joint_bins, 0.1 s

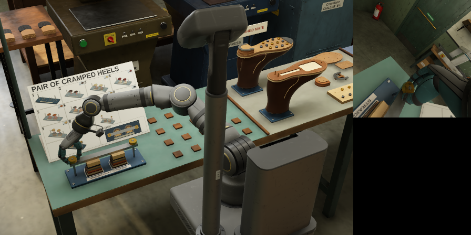R joints -8 68 69 65 -41 49 -33, 430 447 93, 0 0 -100, -3 100 0, 24, tips 12 21 104, 18 58 105, 3 57 106. Torso joints 522. Base. Camera -814 614 1133, 73 -34 -59, -43 -90 -2

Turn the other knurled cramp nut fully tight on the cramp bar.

123 112 111 141 123 112 168 21 128 131 127 128 127 128 128 127 128 128 128 128 128
